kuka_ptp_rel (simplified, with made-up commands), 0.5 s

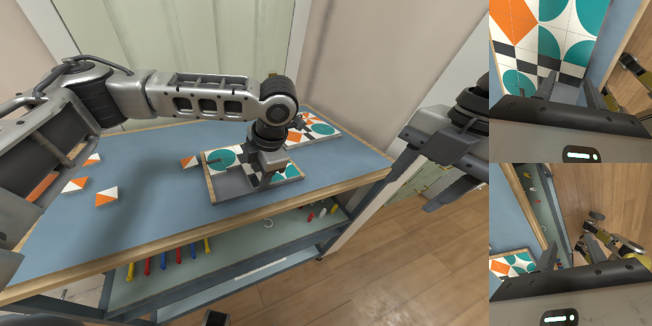R joints 98 60 -72 123 -73 108 -53, 340 -229 154, 0 0 -100, -87 -49 0, 52. L joints 97 18 -93 102 86 -93 24, 422 28 61, 17 9 -98, -85 -48 -20, 52. Torso joints 387. Base. Head 10 42. Camera 122 14 367, 73 13 -67, 17 -98 0

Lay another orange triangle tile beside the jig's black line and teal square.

R: PTP_REL {A1 0.07, A2 -0.02, A3 0.03, A4 -0.10, A5 0.07, A6 0.07, A7 -0.04}
L: PTP_REL {A1 0.50, A2 13.61, A3 0.91, A4 1.60, A5 3.64, A6 0.20, A7 -9.25}
L: GRIP(63.4)
